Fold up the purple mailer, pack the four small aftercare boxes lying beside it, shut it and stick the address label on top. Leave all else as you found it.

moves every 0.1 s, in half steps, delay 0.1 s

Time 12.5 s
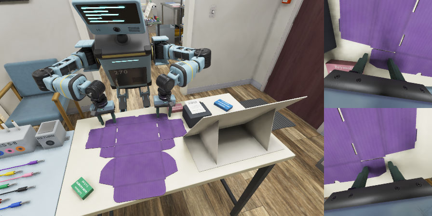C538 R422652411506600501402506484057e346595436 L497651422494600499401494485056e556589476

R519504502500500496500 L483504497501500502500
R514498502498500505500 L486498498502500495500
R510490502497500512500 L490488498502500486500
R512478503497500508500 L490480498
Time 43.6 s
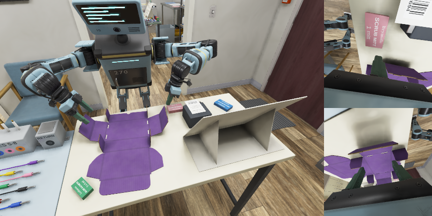C538 R406625394548587507485501599078e328591444 L504636429469595496514500401000e568581494

R410512482499502507500 L495516432499500507500
R461544492499502507500 L490518432499500507500
R513580500500500509500 L488526435499500507500
R546590503499500507500 L481532440497500508500
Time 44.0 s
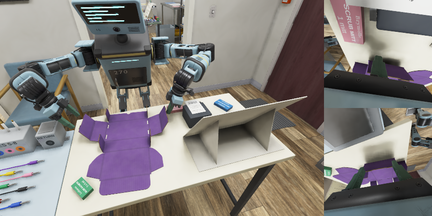C538 R392630391545589506486501599078e321592449 L503639416464593496513501401000e562584484

R551584505498500505500 L476538449
R540560506 L474532468499500503500
R531530505501500502500e515504491 L474520488499500503500
R524500504 L477498498
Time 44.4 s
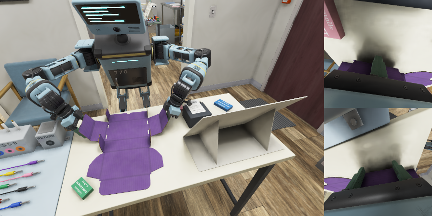C538 R402648392541591506485500599078e326599445 L498647405460592496512501401000e556589476

R525480506 L477482498
R529474506 L470474496
R537472505 L462474494
R543476507 L457476493e479480483
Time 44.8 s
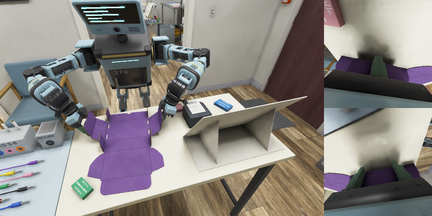C538 R408644393541591506486500599078e329597443 L492643404460591495513500401000e554588474

R543478507 L458478495
R543482507 L458482495
R540488506 L460488494
R533494505 L467496495
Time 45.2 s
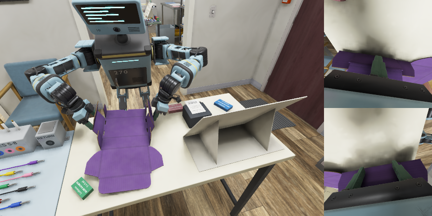C538 R417639395540591506486500599078e334595440 L483639403460592495513500401000e549584470

R523498502 L477500498
R491502500 L509502500
R458506495e473498513 L542506505
R439512491 L561512509
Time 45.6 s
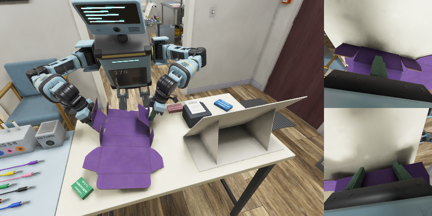C538 R418640395540591506485500599078e337595439 L482639403460591495513500401000e547584469

R436512490 L564512510
R441504492 L561502507
R450482492 L549488510
R467444495e488496508 L528484531500500496500e524482528
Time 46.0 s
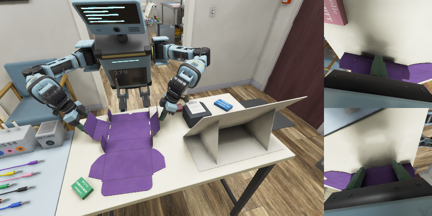C538 R405641393541591506485500599078e329595444 L495640405460591495513500401000e554586474

R488410499499500498500e497462504 L507486552500500491500
R509400505501500497500e508446498 L498488563502500490500
R526408508501500497500e518452492 L497490565502500490500
R561448512501500497500 L497488561500500491500
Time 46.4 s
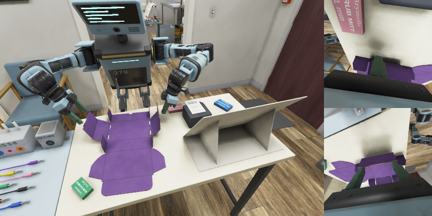C538 R403622393542590506486500599078e328589445 L497637416465594495513500401000e559582481

R592488517 L493488561503500492500
R601520519501500497500 L485488558503500492500
R601534519 L473486550502500490500
R596542517501500497500e555510477 L457488535502500490500
